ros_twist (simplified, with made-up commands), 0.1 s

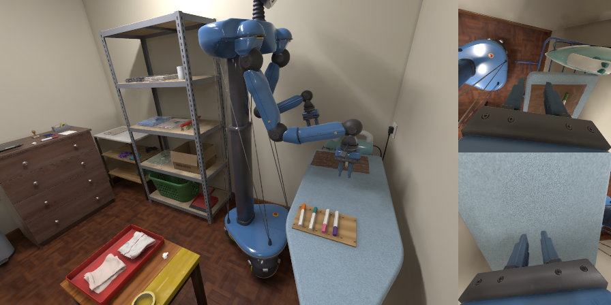R 530 -202 956, 0 0 -100, -100 -3 0, 27. L 306 255 1012, 28 0 -96, 96 0 28, 40. Base. Camera 535 -1164 1476, -50 76 -41, 85 52 -8

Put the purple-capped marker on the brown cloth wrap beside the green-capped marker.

right_twist: {linear: {x: 0.001, y: -0.191, z: 0.000}, angular: {x: 0.00, y: 0.00, z: 0.00}}
right_gripper: {position: 0.027}
left_twist: {linear: {x: 0.000, y: 0.000, z: 0.000}, angular: {x: 0.00, y: 0.00, z: 0.00}}
left_gripper: {position: 0.040}
cmd_vel: {linear: {x: 0.000, y: 0.000}, angular: {z: 0.00}}
